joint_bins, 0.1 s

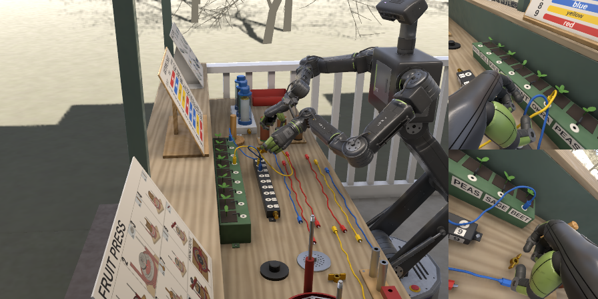R joints 76 38 -90 110 37 -85 90, 514 -135 122, 4 -1 -100, 97 -23 4, 12, tips 18 28 106, 18 66 108, 6 43 74, -10 40 66, -21 39 60. L joints 49 19 -69 99 -12 -97 140, 588 80 139, 73 -24 -64, -40 -91 -11, 13, tips 17 -27 106, 17 -67 108, 7 -44 74, -10 -40 66, -21 -39 60. Torso joints 402. Base. Camera 814 1810 886, -4 -92 -40, -100 5 -2

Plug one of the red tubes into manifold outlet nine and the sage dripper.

129 121 121 129 126 117 122 32 128 128 128 128 128 128 128 128 128 128 128 128 128 128 128 132 132 134 133 142 129 116 33 128 128 128 128 128 128 128 128 128 128 128 128 128 128 128 128 128 128 128
